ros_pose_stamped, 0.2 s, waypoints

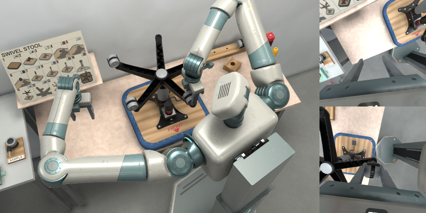R 329 -35 416, 0 0 -100, -97 23 0, 48. L 545 413 407, 0 0 -100, -52 -86 0, 74. Base. Camera -286 512 1784, 42 -26 -87, -58 -82 -4
right_pose: {position: {x: 0.3291, y: -0.0352, z: 0.4164}, orientation: {x: -0.621, y: 0.783, z: -0.002, w: 0.000}}
right_gripper: {position: 0.0482}
left_pose: {position: {x: 0.5450, y: 0.4132, z: 0.4075}, orientation: {x: 0.963, y: -0.268, z: 0.001, w: 0.000}}
left_gripper: {position: 0.0742}
base: {forward: 0.0000, left: 0.0000, turn_left: 0.000}

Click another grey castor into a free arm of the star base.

right_pose: {position: {x: 0.3291, y: -0.0352, z: 0.3904}, orientation: {x: -0.623, y: 0.782, z: -0.004, w: -0.002}}
right_gripper: {position: 0.0384}
left_pose: {position: {x: 0.5451, y: 0.4126, z: 0.4078}, orientation: {x: 0.964, y: -0.267, z: 0.002, w: 0.002}}
base: {forward: -0.0001, left: 0.0000, turn_left: 0.000}
